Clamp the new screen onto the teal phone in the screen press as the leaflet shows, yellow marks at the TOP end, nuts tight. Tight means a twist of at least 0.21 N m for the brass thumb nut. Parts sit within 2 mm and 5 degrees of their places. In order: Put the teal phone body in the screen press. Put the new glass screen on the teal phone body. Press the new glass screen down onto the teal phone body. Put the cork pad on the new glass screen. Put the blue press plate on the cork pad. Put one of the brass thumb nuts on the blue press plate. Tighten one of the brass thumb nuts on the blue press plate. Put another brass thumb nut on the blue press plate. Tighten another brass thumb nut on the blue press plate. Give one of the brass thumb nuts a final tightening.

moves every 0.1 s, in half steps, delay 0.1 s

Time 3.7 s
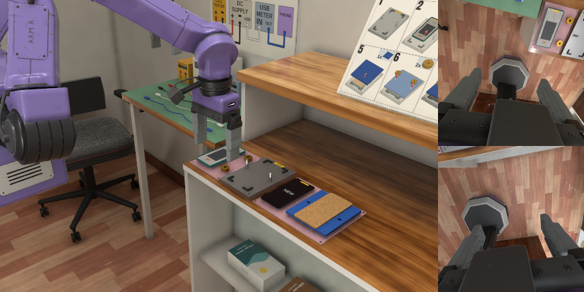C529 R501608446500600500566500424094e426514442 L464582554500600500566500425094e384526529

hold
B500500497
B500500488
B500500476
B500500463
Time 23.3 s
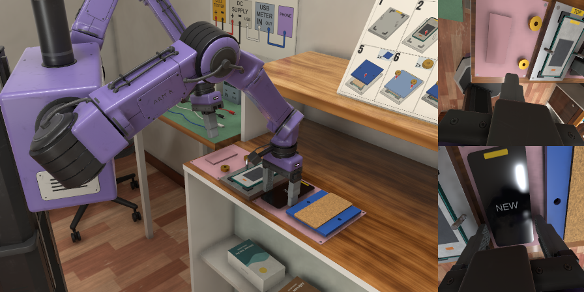C529 R542663481500600500565501424076e498553435 L498642531518596479562472427000e437523552

hold
hold
R500500500500500500487
hold
hold
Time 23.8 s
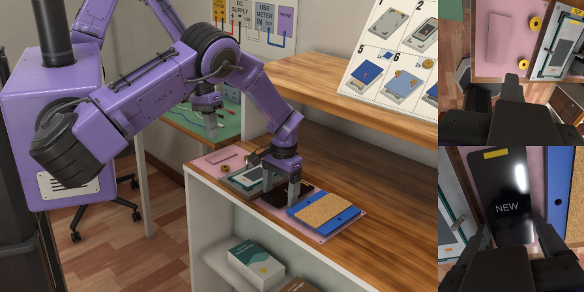C529 R542663481500600500565501424068e498553435 L498642531518596479562472427000e437523552

hold
R500492500
R500476500
R497454503
R490430508
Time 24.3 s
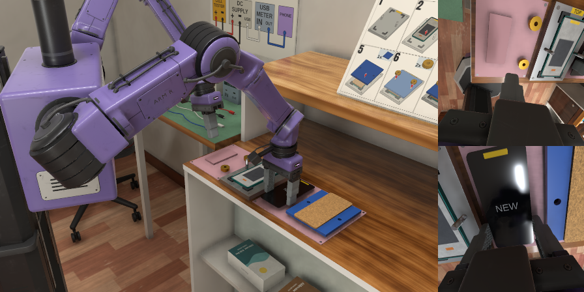C529 R542660481500600500565501424068e498551435 L498642531518596479562472427000e437523552

R473430530e478460495
R450452557e486480502
R431480579e494504513
R425494589500502500500e501518518
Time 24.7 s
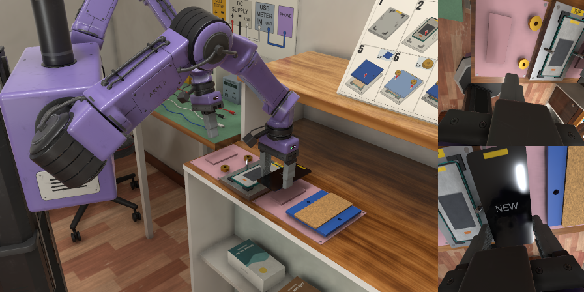C529 R536651488500600500565500424068e495546435 L498642531518596479562472427000e437523552

R432506583e504528520
R444518567e506534520
R463532543e510538516
R482538520e517538506
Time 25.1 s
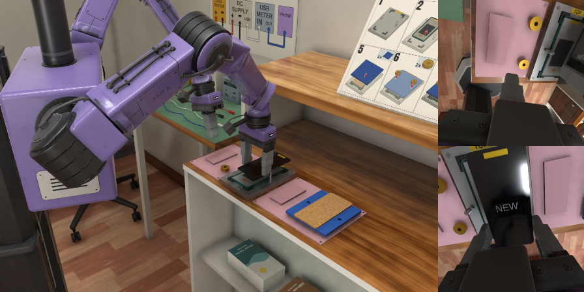C529 R525652501500600500564500423068e495552439 L498642531518596479562472427000e437523552

R495534506e518530499
R499522502e512518497
R500508500
hold
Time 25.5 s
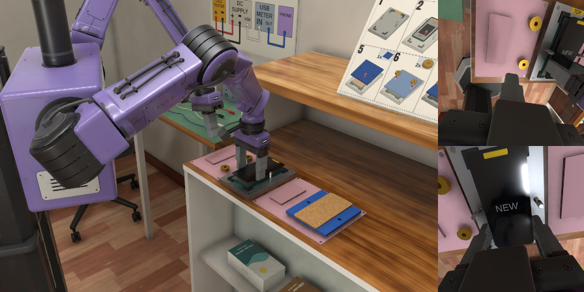C529 R523658503500600500564501423068e498556438 L498642531518596479562472427000e437523552

hold
hold
R500506500498500499500
R498514499e505514502
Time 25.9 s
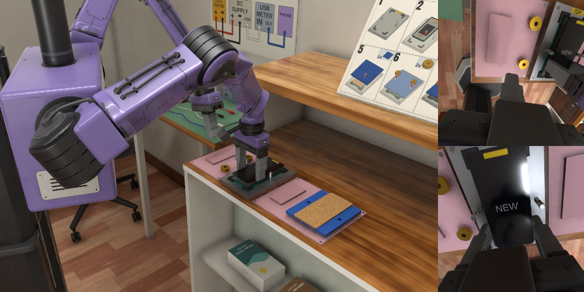C529 R523658503500600500564500423068e498556439 L498642531518596479562472427000e437523552

R498516499497500501500e510520498
R500512500e511518494
R500506500e508512497
R500504500
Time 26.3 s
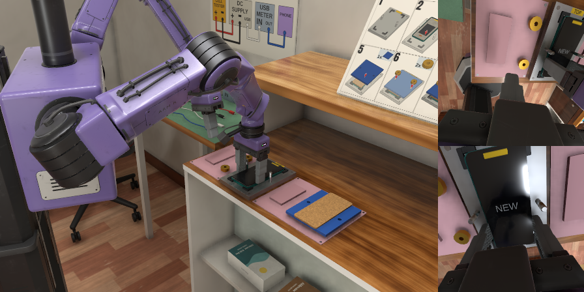C529 R523660503499600499564500423068e499559438 L498642531518596479562472427000e437523552

hold
R498502499498498499510
hold
hold
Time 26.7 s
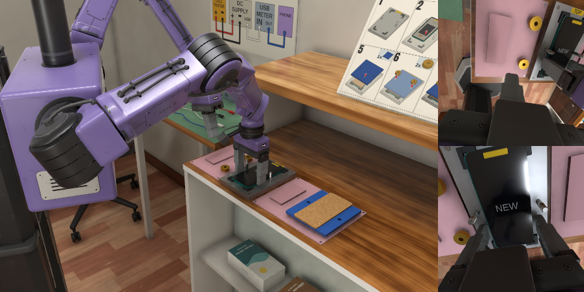C529 R523661503500600499564499423078e499559438 L498642531518596479562472427000e437523552

hold
R501498498
R501492498
R500486500
R500488500
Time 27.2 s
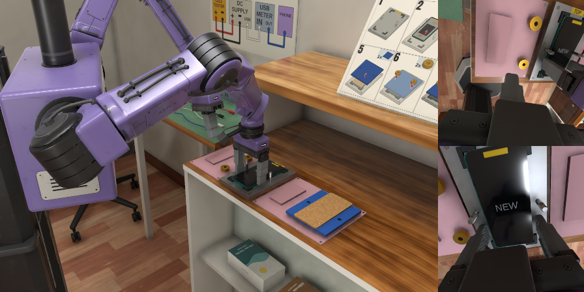C529 R523660503500600499564499424078e499558438 L498642531518596479562472427000e437523552

R500492500500500500460
R500502500500500500460
R500506500500500500460
R500510500
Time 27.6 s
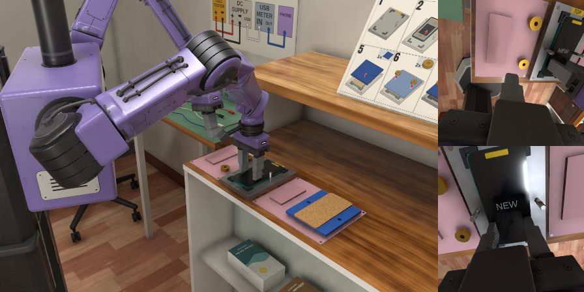C529 R523659503500600499564499424036e499558438 L498642531518596479562472427000e437523552

R500510500
R502508501
R503504503
R501504503
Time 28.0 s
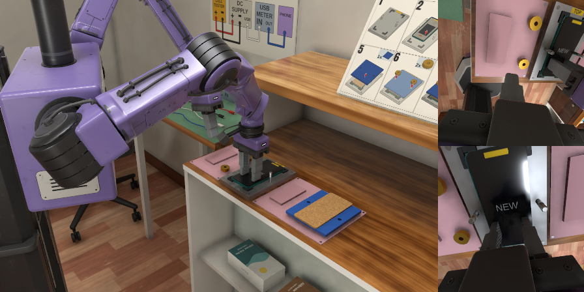C529 R523660503500600499564499424036e499559439 L497642531518596479562472427000e437523552

R498504504
R496504500
R494504499
R495504496
R498504495
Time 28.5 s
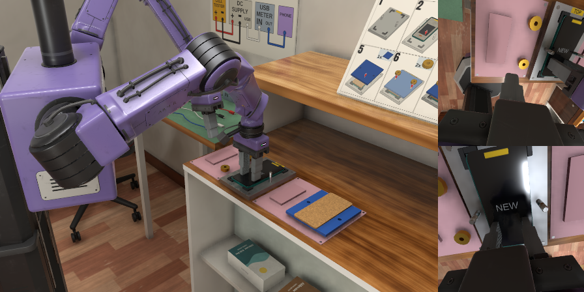C529 R523660503500600499564499423036e499558439 L498642531518596479562472427000e437523552

R501504494
R504504495
R505502498
R506502501
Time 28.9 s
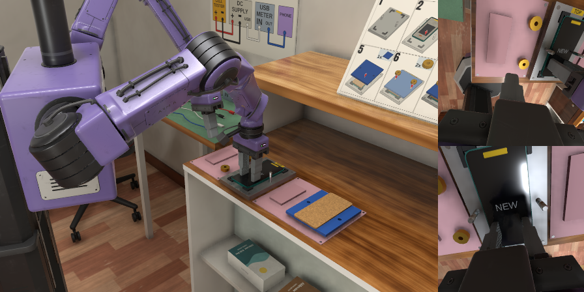C529 R523660503500600499565499424036e499558438 L498642531518596479562472427000e437523552

R504502502
R499502502
R499502502500502500500
hold
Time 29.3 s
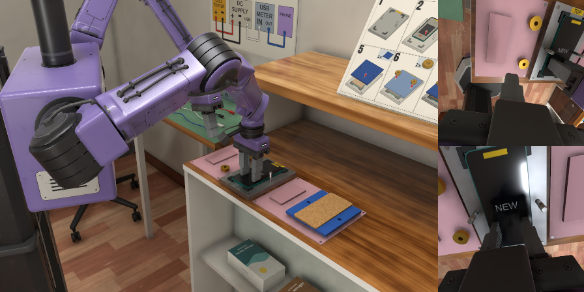C529 R523660503500600499564499423036e499559438 L498642531518596479562472427000e437523552

hold
R500484500
R502464496500500500505
R517442481
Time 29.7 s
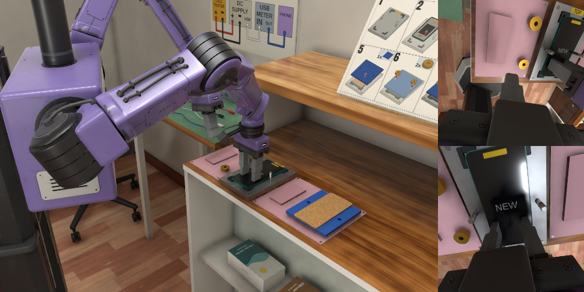C529 R523658503500600499564499423041e499557438 L498642531518596479562472427000e437523552

R533438460500500500510
R559454432e524472438
R575480411500500500510e533488427
R587498399
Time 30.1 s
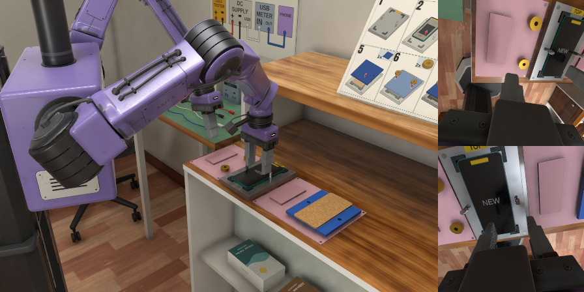C529 R534650491500600499564499423061e502551428 L498642531518596479562472427000e437523552

R588504397500500500510
R588502397
R586502396500500500509
R586502398e524518432
